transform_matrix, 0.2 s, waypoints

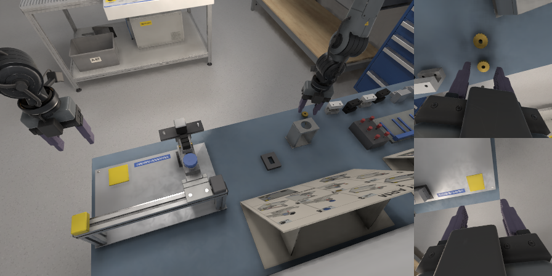R 226 -318 1045, 1 0 -100, 0 -100 0, 63. L 161 464 840, 0 0 -100, -49 -87 0, 46. Base. Camera 625 -77 1500, -56 15 -82, 28 96 -2
right matrix: 1.000 0.000 0.005 0.226 0.000 -1.000 -0.002 -0.318 0.005 0.002 -1.000 1.045; gripper: 0.063
left matrix: 0.869 -0.495 0.000 0.161 -0.494 -0.869 0.003 0.464 -0.001 -0.003 -1.000 0.840; gripper: 0.046
base: 0.000 0.000 0.000

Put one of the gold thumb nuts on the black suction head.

right matrix: 1.000 0.001 0.005 0.226 0.001 -1.000 -0.003 -0.318 0.005 0.003 -1.000 1.046; gripper: 0.064
left matrix: 0.869 -0.494 0.000 0.160 -0.494 -0.869 0.003 0.463 -0.001 -0.003 -1.000 0.821
